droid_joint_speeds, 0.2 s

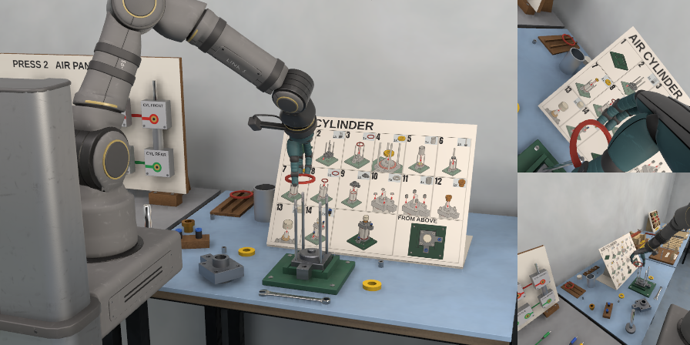R joints 8 20 -44 113 66 48 -98, 411 -249 993, 1 0 -100, 100 9 1, 56, tips 13 -2 105, 18 65 105, 4 69 105. Torso joints 582. Base. Camera -976 -688 1414, 90 34 -27, 35 -94 -2

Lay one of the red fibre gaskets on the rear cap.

[0.27, 0.16, -0.03, 0.02, 0.17, 0.09, -0.21, 0.49, 0.000, 0.000, 0.000, 0.000, 0.000, 0.000, 0.000, 0.000, 0.000, 0.000, 0.000, 0.000, 0.00]
